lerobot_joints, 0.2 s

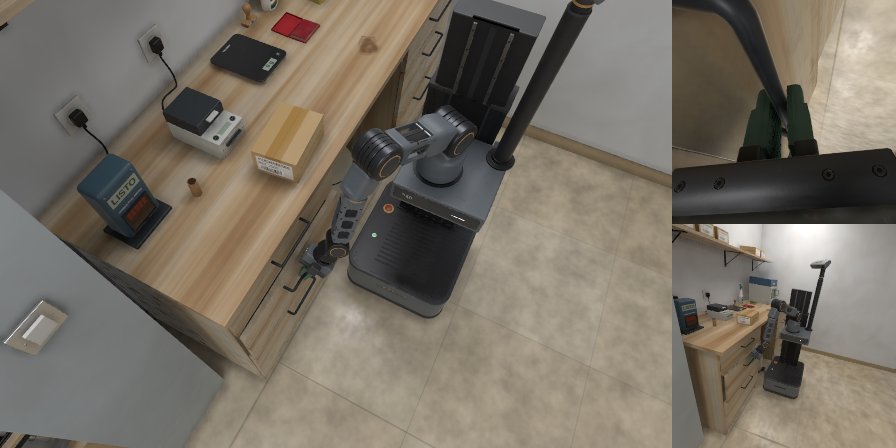R joints 24 60 106 38 -22 -69, 506 -243 648, 38 -42 -82, 0 89 -46, 10. Torso joints 430. Camera 962 102 1964, -44 -22 -87, -46 89 0
{"j1.pos": 23.7, "j2.pos": 59.8, "j3.pos": 105.6, "j4.pos": 38.2, "j5.pos": -21.9, "j6.pos": -69.5, "grip.pos": 10, "t1.pos": 429.6}

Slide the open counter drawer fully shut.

{"j1.pos": 24.0, "j2.pos": 59.8, "j3.pos": 105.2, "j4.pos": 39.2, "j5.pos": -21.9, "j6.pos": -70.2, "grip.pos": 0, "t1.pos": 429.8}
